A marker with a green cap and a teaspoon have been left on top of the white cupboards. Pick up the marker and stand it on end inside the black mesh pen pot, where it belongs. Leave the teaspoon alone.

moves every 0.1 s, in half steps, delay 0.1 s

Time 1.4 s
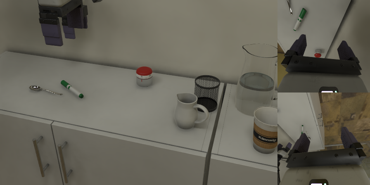C532 R457574429500600500470500404094e387527386 L440619544500600500530500596094e413513495

hold
B500500494
B500500480
B500500463
B500500449
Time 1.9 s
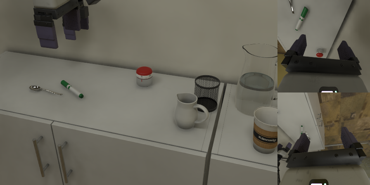C532 R454574424500600500467500406094e385527384 L442619539500600500533500594094e413513492

B500500441
B500500442
B500500450
B500500465
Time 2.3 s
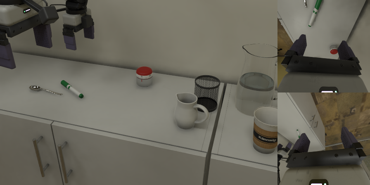C532 R440574401500600500451500413094e365527375 L447619517500600500549500587094e411513477

B500500483
hold
hold
hold
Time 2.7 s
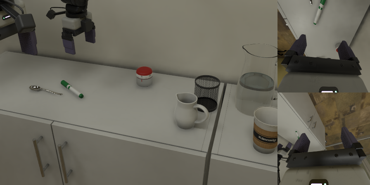C532 R436574396500600500447500415094e357527372 L448619511500600500553500585094e410513471

hold
L487514505494506491460
L472530511490512485460
L458544519486516482460
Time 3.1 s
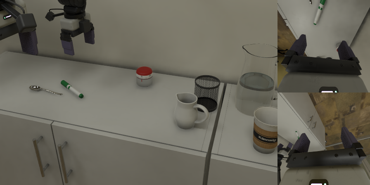C532 R436574396500600500447500415094e357527372 L446621512504600497556500583094e411513472

L451554522484516481500
L449560523483518479460
L452562521482518477467
L458564519482518477500
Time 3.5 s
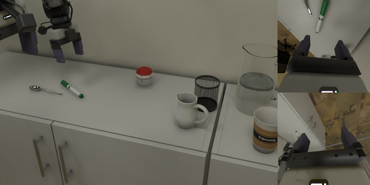C532 R436574396500600500447500415094e357527372 L436634516518597483566501575069e418524471

L464564517483518479500
L472554511485514484500
L481540507487510490500
L493522503493506494500
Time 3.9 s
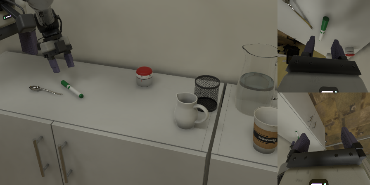C532 R436574396500600500447500415094e357527372 L428646520528591469574500567049e425549472

hold
L499500498
hold
L498504501
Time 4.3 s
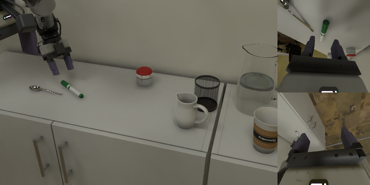C532 R436574396500600500447500415094e357527372 L428648520529590467575500566049e427554473

L498524501e497526497
L499544498e492548497
L499550498e486556493
L498546501500500500460e487552494
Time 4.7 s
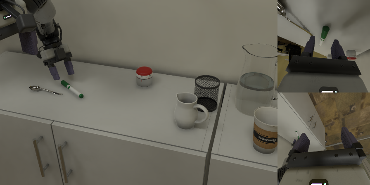C532 R436574396500600500447500415094e357527372 L428654520529590467575500566049e426560473

L498534501500500500460e491538499
L500522500500500500460e496522501
L502510499e499510503
L500502500500500500460e501502502
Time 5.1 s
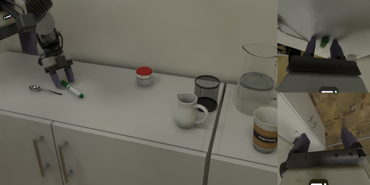C532 R436574396500600500447500415094e357527372 L428661520529590467575500566040e424568472

L500500500500500500465e500500500
L500500500e500500500
Le500500500
hold
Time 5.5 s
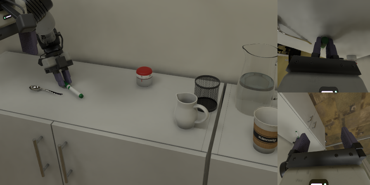C532 R436574396500600500447500415094e357527372 L428661520529590467575500566018e424568472

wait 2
L504474500503506497500
L512448497510512492500
L524428495514518486500
L534418493517524483500e483420479
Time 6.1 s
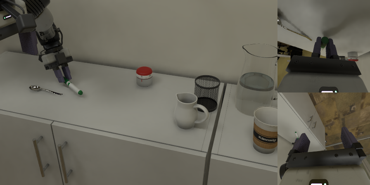C532 R436574396500600500447500415094e357527372 L429655520530590469578496562018e422564470

L544418491520528481500e493396494
L552422490520528481500e488398496
L556428489519526482500e484404498
L559434485519526482500e485406506
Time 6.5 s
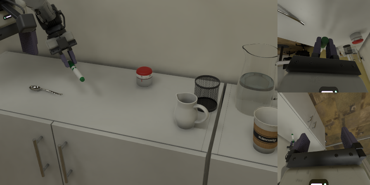C532 R436574396500600500447500415094e357527372 L438638518537590475587476543018e419544466

L563438486520528481500e481420507
L567444484520528481500e473446496
L567450484520526481500e474458495
L567454484519526482500e484460504
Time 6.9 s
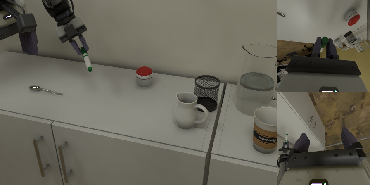C532 R436574396500600500447500415094e357527372 L452624515544587480589459520018e414528467

L569456483519526482500e488466507
L569460483520526481500e489476504
L569464483520528481500e494486502
L569468483520528481500e498494501
